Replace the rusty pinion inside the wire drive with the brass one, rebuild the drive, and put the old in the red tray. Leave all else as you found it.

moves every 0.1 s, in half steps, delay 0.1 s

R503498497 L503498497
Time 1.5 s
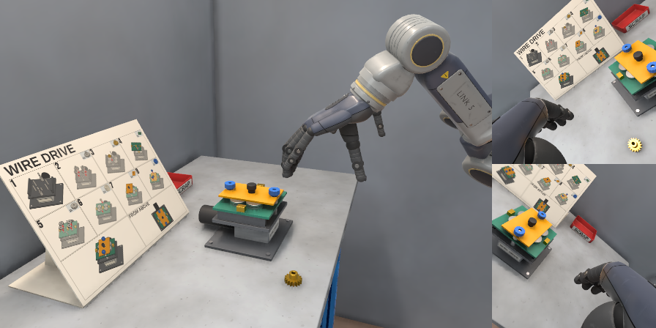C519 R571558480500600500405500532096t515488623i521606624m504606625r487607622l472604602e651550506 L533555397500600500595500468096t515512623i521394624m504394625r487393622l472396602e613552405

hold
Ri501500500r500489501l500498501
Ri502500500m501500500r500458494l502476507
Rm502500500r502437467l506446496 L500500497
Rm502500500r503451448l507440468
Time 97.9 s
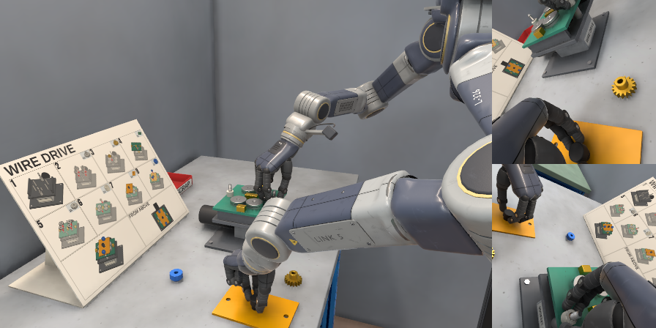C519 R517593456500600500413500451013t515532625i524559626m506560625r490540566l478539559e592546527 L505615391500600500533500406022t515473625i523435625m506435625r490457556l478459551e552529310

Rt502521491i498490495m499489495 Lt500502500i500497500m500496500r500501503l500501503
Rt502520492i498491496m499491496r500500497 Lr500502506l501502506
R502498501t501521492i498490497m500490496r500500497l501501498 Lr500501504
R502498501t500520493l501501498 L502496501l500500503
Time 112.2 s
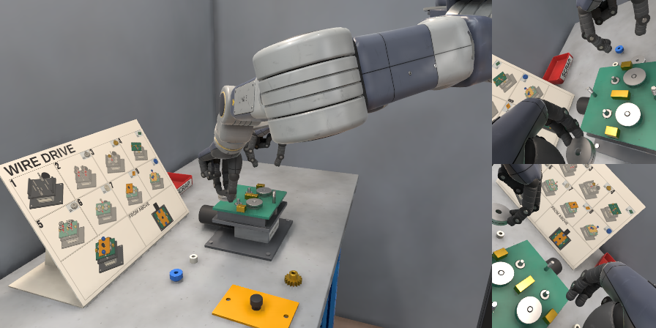C519 R512577473500600500401500516041t515519624i524575625m506575625r490541566l479539559e591544529 L487585429499600500540501409030t514476624i525431625m506431625r490457556l478458551e518513333

R497526456500526500500 L484574450e521532481
R498546470500520500500 L492588472e511542499
R501554486e497518482 L499594489498498499500t503476493
R503552497 L501590498
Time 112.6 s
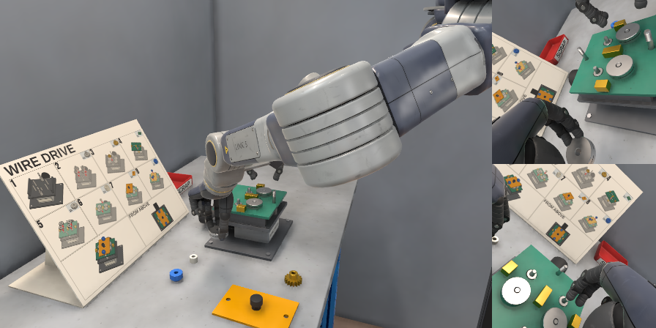C519 R512586467500600500404500527041t515519624i524575625m506575625r490541566l479539559e585549522 L485602423500600500541500409030t514476624i525431625m506431625r490457556l478458551e521522331

R503540503 L504576501
R504526501 L504558501
R503512500 L503538500
L503524500
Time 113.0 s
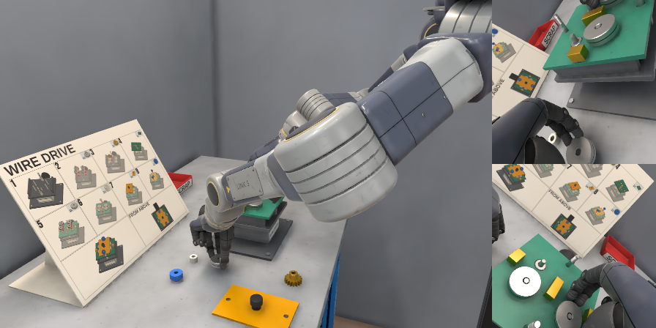C519 R512592467500600500404500527041t515519624i524575625m506575625r490541566l479539559e588551521 L485616423500600500541500409030t514476624i525431625m506431625r490457556l478458551e522530335

L502510501
hold
L503498500
hold
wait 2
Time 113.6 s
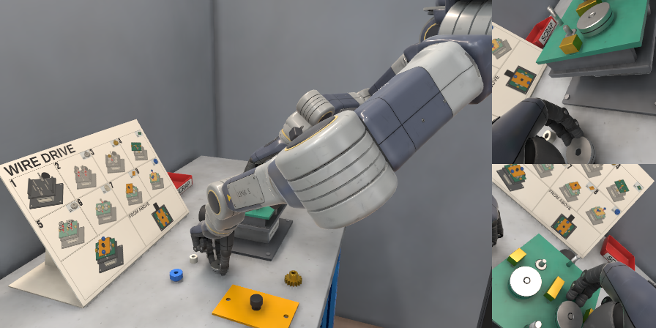C519 R512592467500600500404500527041t515519624i524575625m506575625r490541566l479539559e588551521 L485618423500600500541500409030t514476624i525431625m506431625r490457556l478458551e523531335

L502498501
L503498503
Lt504476493
hold
Rm501501500
hold
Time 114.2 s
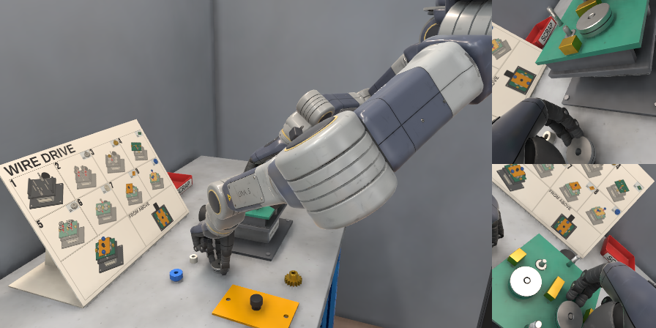C519 R512592467500600500404500527041t515519624i524575625m506575625r490541566l479539559e588551521 L486618423500600500541500409030t515476624i525431625m506431625r490457556l478458551e522531335

Rt500505500i500495500m500495500 Lt501488497i499507498m500505498
R502500501500502500500 Lt499500500i500501500m500500501
Rt500505500i500495500m500495500 Lt500501500i500499500m500498500
R502500501500500500500t500501500i500499500m500499500 Lt500502500i500497500m500497500
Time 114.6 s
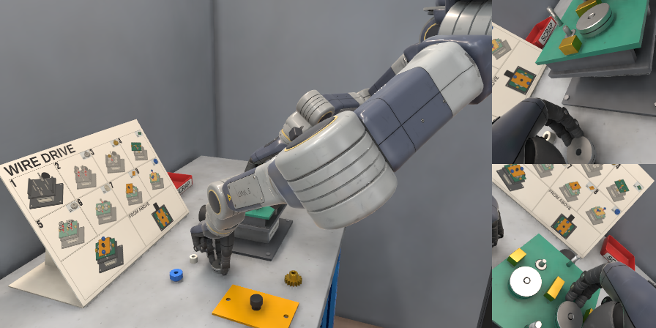C519 R512593468500600500404500528035t515521625i524571625m506571625r490541566l479539559e588551521 L486618423500600500541500409033t515478625i525430626m506431626r490457556l478458551e522531335

Rt501509498i499496499m500496499r500500499 Lt500503500i500496500m500496500
Rt501518496i499492498m499492497r500500497l500500497 Lt500503500i500496500m500496500
Rt502524493i499489497m499489496l501500497 Lr500501501l500501501
R503500500r500500497 Li499499500r500503503l500500503
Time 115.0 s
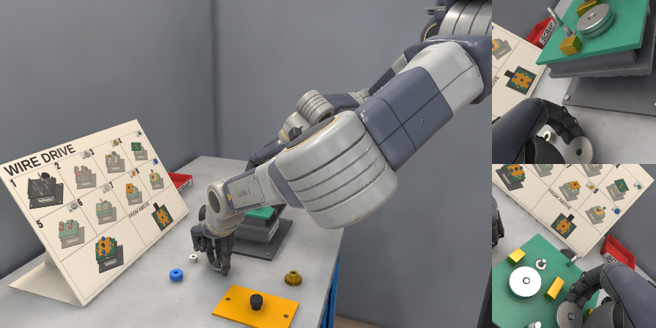C519 R512593468500600500404500528031t515523624i524570625m506570625r490541563l479539557e588551521 L486618423500600500541500409041t515482625i525425626m506426625r490458556l478459551e522531335

Ri499488497m500489497r500500497l501501498 L502488501r500502506l500501503
R503496500l500500498 L502468501l501503504e494480495
R503488500i498488497r500500497l500500498 L501444498t500499500r500500503l501502504e493466487
R503478500l500500498 L503424500r500500502l501501504e494456482
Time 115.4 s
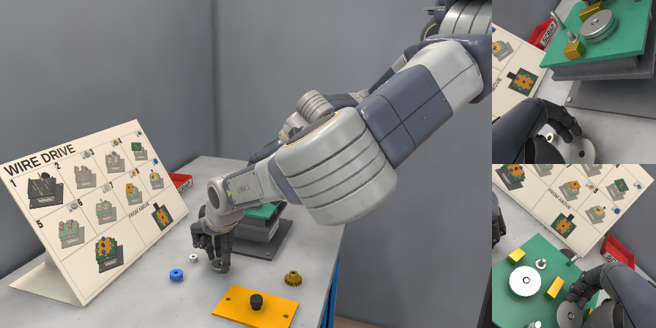C519 R512592468500600500404500528031t515524624i524570625m506570625r490540561l479540555e587551521 L485613424500600500541500409042t515482625i524425626m506425625r490460562l478461556e522527333

R503462500r500501497l500501498 L504410501r500500502e494450482
R502446501 L505404504500498500500r500500502e494450485
R506446518500494500500 L511404512500492500500r500500502l500500501e492450491
R510458547500484500500r499501498l500501498 L519406524500484500500r500500502e489458501
